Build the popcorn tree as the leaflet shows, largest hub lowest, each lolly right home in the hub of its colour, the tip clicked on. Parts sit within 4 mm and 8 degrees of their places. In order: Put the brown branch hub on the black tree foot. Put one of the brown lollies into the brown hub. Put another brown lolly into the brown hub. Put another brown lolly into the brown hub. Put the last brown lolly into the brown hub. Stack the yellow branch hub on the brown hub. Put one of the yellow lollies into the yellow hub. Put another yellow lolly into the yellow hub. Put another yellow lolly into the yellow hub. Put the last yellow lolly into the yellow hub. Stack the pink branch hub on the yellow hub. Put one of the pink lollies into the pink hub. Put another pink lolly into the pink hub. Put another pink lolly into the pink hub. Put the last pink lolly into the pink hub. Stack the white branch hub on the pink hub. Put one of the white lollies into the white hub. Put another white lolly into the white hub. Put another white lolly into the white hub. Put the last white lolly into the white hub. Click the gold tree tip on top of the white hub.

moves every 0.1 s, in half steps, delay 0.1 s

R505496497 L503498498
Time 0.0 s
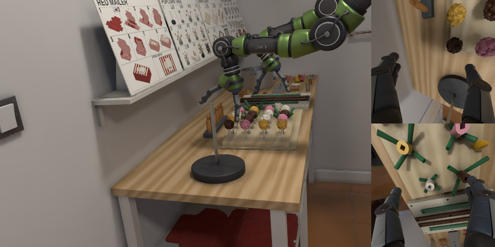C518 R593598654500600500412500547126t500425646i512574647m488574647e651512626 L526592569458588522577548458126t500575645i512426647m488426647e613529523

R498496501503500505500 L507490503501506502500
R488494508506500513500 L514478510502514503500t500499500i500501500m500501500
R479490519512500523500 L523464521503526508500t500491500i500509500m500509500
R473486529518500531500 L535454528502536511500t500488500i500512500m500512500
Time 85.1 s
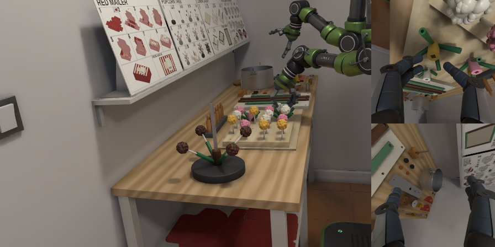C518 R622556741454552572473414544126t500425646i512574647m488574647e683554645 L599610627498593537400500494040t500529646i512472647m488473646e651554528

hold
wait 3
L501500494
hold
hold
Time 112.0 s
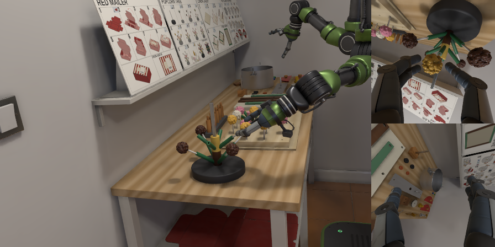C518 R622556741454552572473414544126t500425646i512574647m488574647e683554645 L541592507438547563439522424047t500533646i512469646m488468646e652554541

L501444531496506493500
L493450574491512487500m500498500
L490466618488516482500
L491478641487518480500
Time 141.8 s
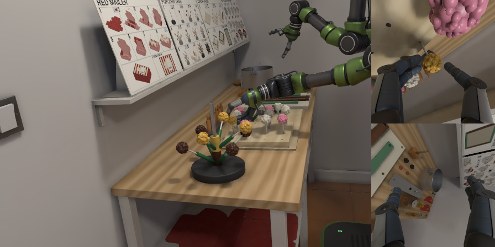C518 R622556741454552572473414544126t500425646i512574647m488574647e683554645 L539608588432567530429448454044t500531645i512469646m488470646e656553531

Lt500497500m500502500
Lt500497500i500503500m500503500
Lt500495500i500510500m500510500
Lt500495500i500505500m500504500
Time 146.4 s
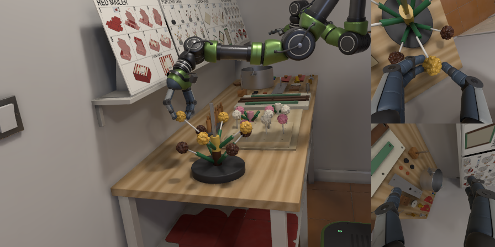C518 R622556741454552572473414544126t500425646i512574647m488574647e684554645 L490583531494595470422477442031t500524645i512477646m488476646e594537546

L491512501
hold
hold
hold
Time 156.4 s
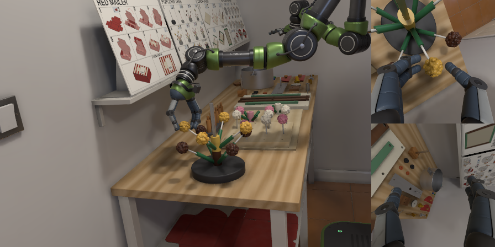C518 R622556741454552572473414544126t500425646i512574647m488574647e684554645 L494592528497595469421479442048t500533646i512468646m488468647e595538544

L514452517
L532446542507508507500
L550454570514516515500t500496500i500504500m500504500
L571474595521524522500i500502500m500503500
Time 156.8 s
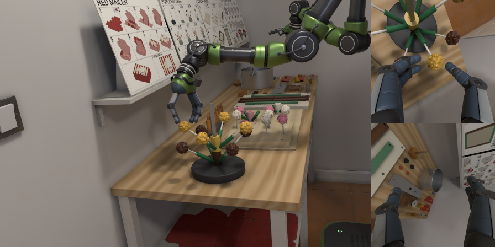C518 R622556741454552572473414544126t500425646i512574647m488574647e684554645 L496586532495595471421478443048t500533646i512468646m488468647e597539545

L583486613525530524500t500497500i500503500m500503500
L588498622527532523500t500496499i500503499m500503499
L589504626526534519500t500499500i500502500m500501500
L588508629528536513500
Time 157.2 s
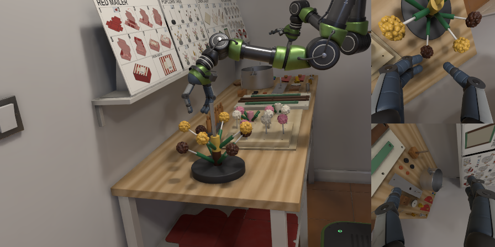C518 R622556741454552572473414544126t500425646i512574647m488574647e684554645 L507584549480597484416475452039t500528645i512472646m488472646e614548545

L588512629527536509500
L588516629527538504500
L587520627525536503500
L587522627526536500500
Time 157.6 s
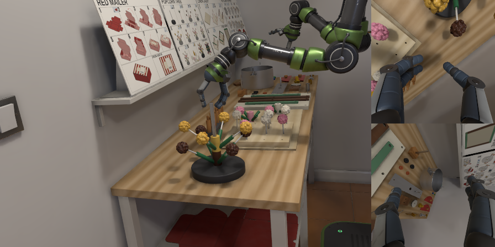C518 R622556741454552572473414544126t500425646i512574647m488574647e683554645 L520586569474596502409476466040t500529646i512472646m488472647e629552544

L587524627525536498500
L584528627526536495500
L584530627523536492500
L583534625522536490500
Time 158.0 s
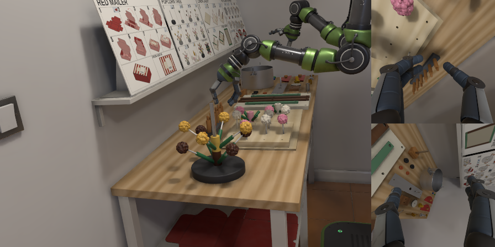C518 R622556741454552572473414544126t500425646i512574647m488574647e683554645 L533589589476595519404480481040t500529646i512472646m488472647e638554542

L583538625521534489500
L583540625522534486500
L581542626522532486500
L580544624520532483500
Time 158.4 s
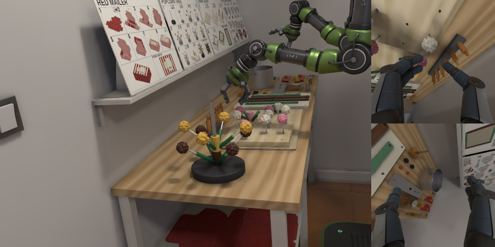C518 R622556741454552572473414544126t500425646i512574647m488574647e683554645 L546595609487594532401487497040t500529646i512472646m488472647e641554542

L579546623517530482500
L574544614517528482500
L566544603514524481500
L550546577
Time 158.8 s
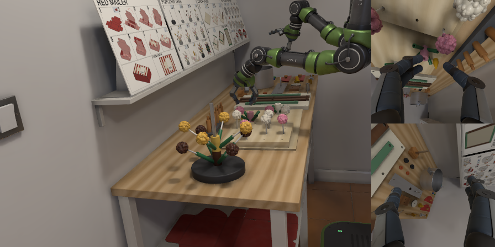C518 R622556741454552572473414544126t500425646i512574647m488574647e683554645 L558602628501591542401496512040t500529646i512472646m488472647e639554544

L532546553506510491500
L518538529
L509526513
hold
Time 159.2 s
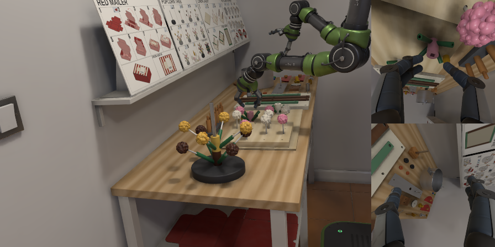C518 R622556741454552572473414544126t500425646i512574647m488574647e683554645 L563609637508589544401500517040t500529646i512472646m488472647e637553548

hold
hold
hold
L502512499
L501524502
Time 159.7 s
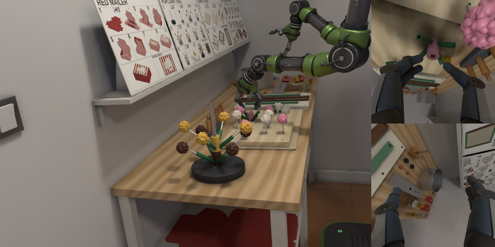C518 R622556741454552572473414544126t500425646i512574647m488574647e683554645 L563610637508589545402500517040t500529646i512472646m488472647e637553548

L501536502
L502540503500502500500t500497500i500503500m500504500
L502540503t500494498i500504499m500505499
L502538503t500497500i500503500m500503500
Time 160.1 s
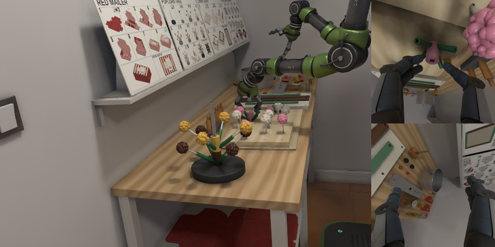C518 R622556741454552572473414544126t500425646i512574647m488574647e683554645 L563615638508589545402500518039t500528646i512473646m488473647e636553549

L503526501t500493498i500505499m500505499
L502514499t500501501i500499501m500500501
Li500499501
Lt500499501i500502500m500503500
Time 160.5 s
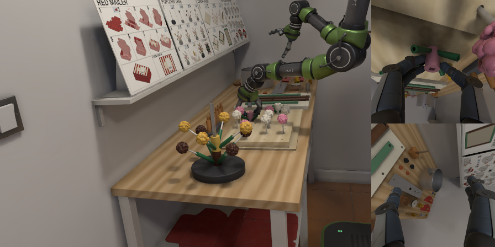C518 R622556741454552572473414544126t500425646i512574647m488574647e683554645 L563619638508589544402500518028t500522644i512477646m488477646e635553550

Lt500496500i500510500m500506500
Lt500495500i500505500
Lt500495500i500505500m500505500
Lt500499500i500501500m500501500
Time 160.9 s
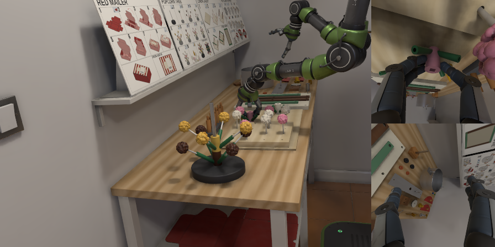C518 R622556741454552572473414544126t500425646i512574647m488574647e683554645 L563620638508589544402500518025t500522645i512480647m488480647e635553550

Lt500489496i500509497m500508497
Lt500480491i500517494m500516494
Lt500473487i500523491m500522491
Lt500475488i500522491
Li500523491m500522491
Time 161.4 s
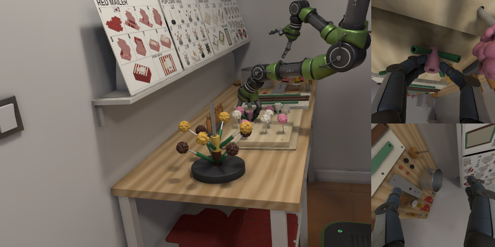C518 R622556741454552572473414544126t500425646i512574647m488574647e683554645 L563620638508589544402500518021t500519644i512481647m488481647e635553550

hold
hold
L502476499
L502454499
L502428499
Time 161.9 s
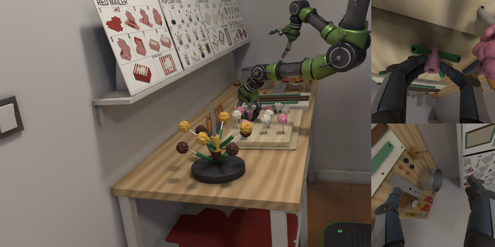C518 R622556741454552572473414544126t500425646i512574647m488574647e683554645 L563619638508589544402500518021t500519644i512481647m488482647e635553550

L501414497
L501416497
L501428497
L502452499
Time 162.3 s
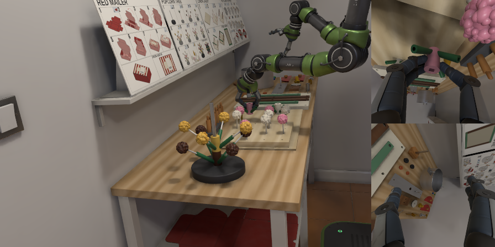C518 R622556741454552572473414544126t500425646i512574647m488574647e683554645 L563608638508589545402500518021t500519644i512481647m488482647e636553549

hold
hold
hold
hold
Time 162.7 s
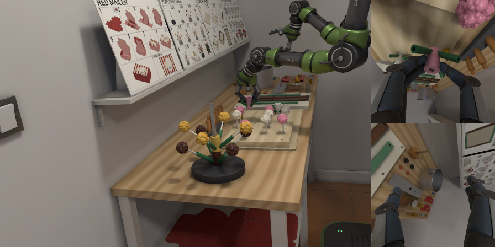C518 R622556741454552572473414544126t500425646i512574647m488574647e683554645 L563602638508589544402500518021t500519644i512481647m488482647e636553549

L495484477500494500500
L486468457500486500500
L477446427502476499500
L468430406502466499500
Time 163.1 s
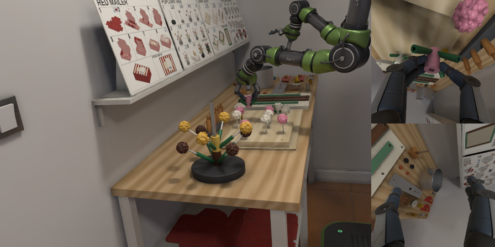C518 R622556741454552572473414544126t500425646i512574647m488574647e683554645 L562600635507589545401500515021t500519644i512481647m488482647e637553548

L463422388502460499500
L460418378499456498500
L458418372499454498500
L454420370499454498500
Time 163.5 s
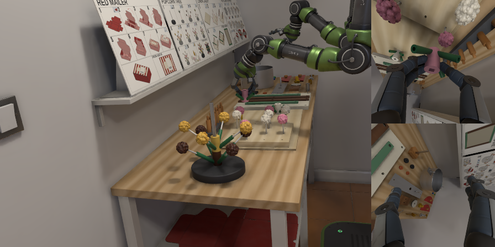C518 R622556741454552572473414544126t500425646i512574647m488574647e683554645 L556588619498589546400501494020t500519644i512481647m488482647e641554542

L454424366499452498500
L453428364499452498500
L452432362499450498500
L452436359499450498500
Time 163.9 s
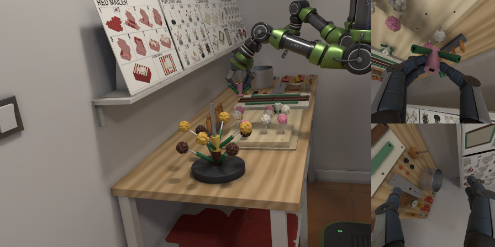C518 R622556741454552572473414544126t500425646i512574647m488574647e683554645 L548577599488589544405502470020t500519644i512481647m488482647e644554540

L451440358499450498500
L451444358499448498500
L450448356499448498500
L448452357499448498500
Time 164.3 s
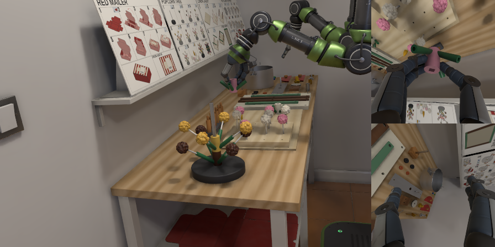C518 R622556741454552572473414544126t500425646i512574647m488574647e683554645 L541568578477589540416503446020t500519644i512481647m488482647e643554539

L447454356498448497500
L449458354498446497500
L448460353499446498500t500477490i500523490
L448462353499446498500
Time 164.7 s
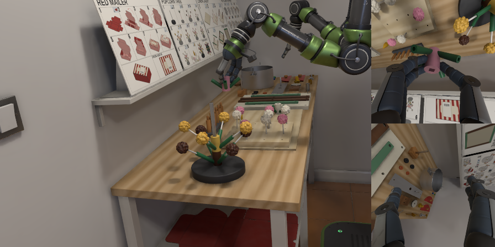C518 R622556741454552572473414544126t500425646i512574647m488574647e683554645 L532561556469589532434504425021t500519644i512481647m488482647e636553540

L447464351499446498500
L448466353499446498500
L452470362499450498500
L456474376499454498500
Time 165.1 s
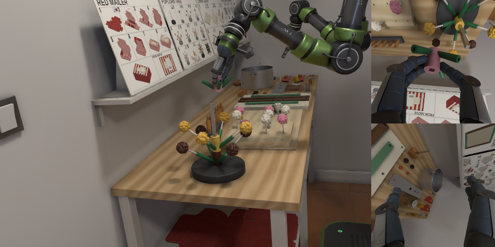C518 R622556741454552572473414544126t500425646i512574647m488574647e683554645 L524556534462590522457505410020t500519644i512481647m488482647e627552538

L467488405499464498500
L478502433499476498500
L489514462499486498500
L495514482
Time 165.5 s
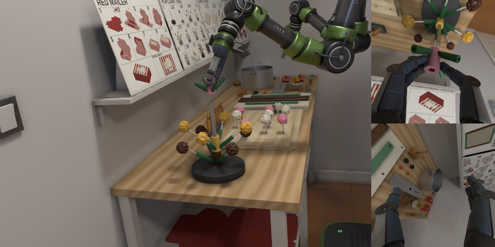C518 R622556741454552572473414544126t500425646i512574647m488574647e683554645 L518555519460590515474505403020t500519644i512481647m488482647e618550535

L500510493
hold
hold
hold
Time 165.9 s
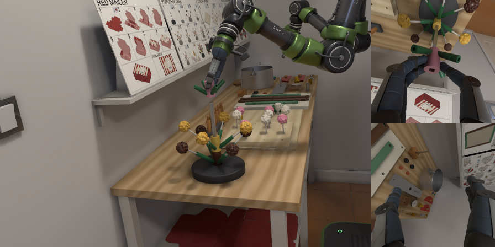C518 R622556741454552572473414544126t500425646i512574647m488574647e683554645 L518556518460590514476505403020t500519644i512481647m488482647e618549534

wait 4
L503510501499500503500i500524490m500522490
L503522501
L503526501
L502522499
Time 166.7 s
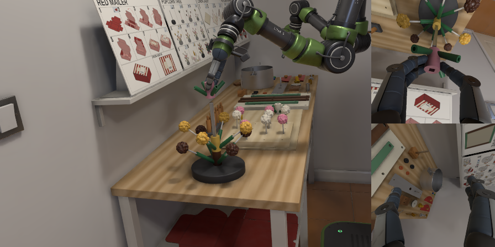C518 R622556741454552572473414544126t500425646i512574647m488574647e683554645 L518558518459590514476504403020t500519644i512481647m488482646e619550535

L502518499
L502514499
L502512499
L502510499
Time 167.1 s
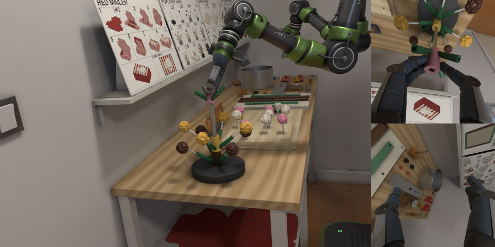C518 R622556741454552572473414544126t500425646i512574647m488574647e683554645 L518561518459590514476504403020t500519644i512481647m488482646e621550535

L502510499
L503510501
hold
hold
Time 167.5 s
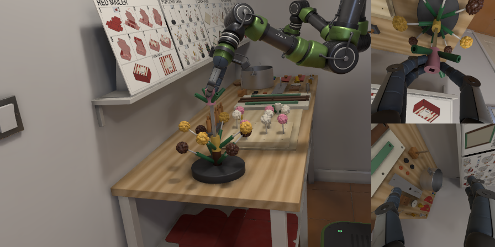C518 R622556741454552572473414544126t500425646i512574647m488574647e683554645 L518563518459590514476504403020t500519644i512481647m488482646e622551535

L502500499
hold
hold
L502520499
L502542499
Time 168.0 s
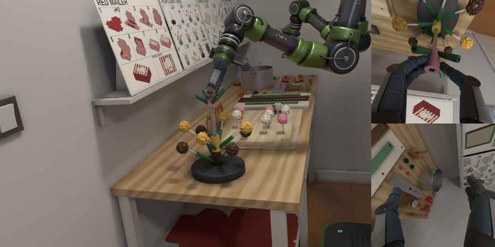C518 R622556741454552572473414544126t500425646i512574647m488574647e683554645 L518564518459590514476504403020t500519644i512481647m488482646e622551535

L503572501
L503588501
L503598501
L502596499
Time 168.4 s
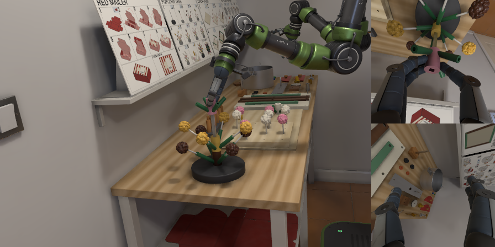C518 R622556741454552572473414544126t500425646i512574647m488574647e683554645 L518572518459590514476504403020t500519644i512481647m488482646e625551535

L503582498
L502566499
L502550499
L503538501
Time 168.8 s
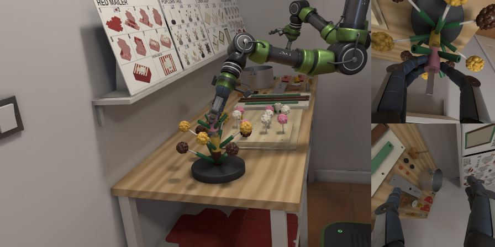C518 R622556741454552572473414544126t500425646i512574647m488574647e683554645 L518586518459590514476504403020t500519644i512481647m488482646e629552536

L503524501
L502512499
hold
hold
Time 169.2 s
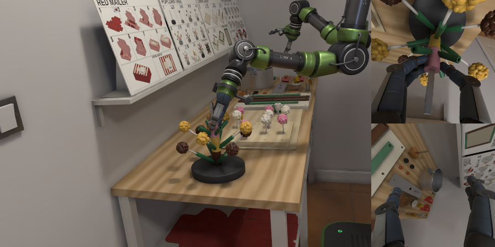C518 R622556741454552572473414544126t500425646i512574647m488574647e683554645 L518590518458590514476504403020t500519644i512481646m488482646e630552536

hold
L502504499t500488496i500513496m500512496
L502502499t500500501i500501500m500501500
L502500499t500501500i500499500m500499500
Lt500502500i500497500m500497500
Lt500503500i500496500m500497500
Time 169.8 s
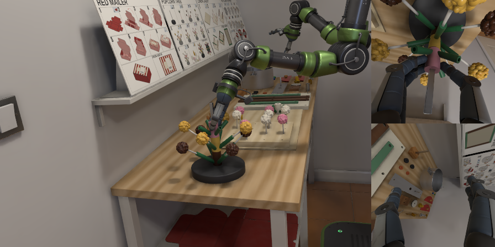C518 R622556741454552572473414544126t500425646i512574647m488574647e683554645 L518590518458590514476504403024t500521645i512480647m488480647e630552536

L502500499t500507500i500492500m500492500
Lt500507500
Lt500505500
hold
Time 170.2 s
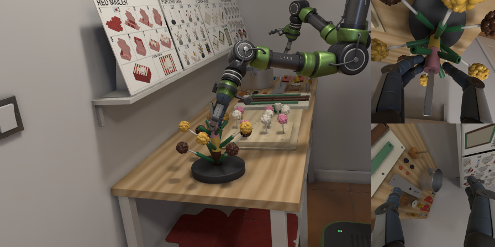C518 R622556741454552572473414544126t500425646i512574647m488574647e683554645 L518590518459590514476504403038t500528645i512473647m488474647e630552536

hold
L514476496
L527454497t500504501i500496500m500495500
L553438511496504500500t500506501i500494500m500494500
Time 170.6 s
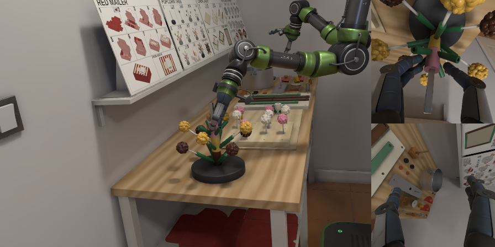C518 R622556741454552572473414544126t500425646i512574647m488574647e683554645 L518589518459590514476504403040t500529645i512471647m488472647e630553536

L576438532492510498500i500495500
L597454561485518495500t500503500m500497500
L608472583481522496500
L615490597478526495500
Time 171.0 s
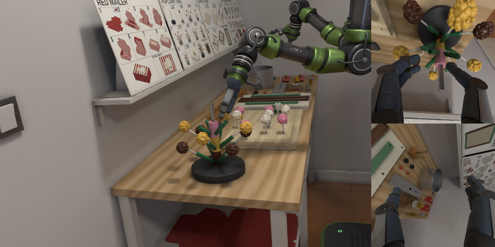C518 R622556741454552573473414544126t500425646i512574647m488574647e683554645 L529580523460591512471499404051t500535646i512466647m488467647e638554537

L618502602477526494500
L618510602477528494500
L618518602477528494500
L618526602478528495500
